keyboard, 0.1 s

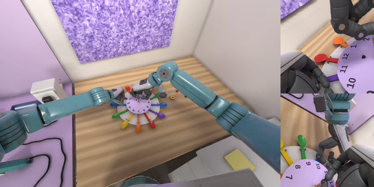R 0 504 378, -1 100 0, -97 -1 24, 4, tips 18 33 107, 19 59 108, 7 44 66. L -99 573 408, 23 97 3, -12 6 -99, 0, tips 18 -37 106, 18 -57 108, 7 -44 74. Base. Head -9 51. Camera 579, 0 78 63, 100 0 0

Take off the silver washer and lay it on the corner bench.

R> d21 f2 s14 e7 x3 L> r6 z8
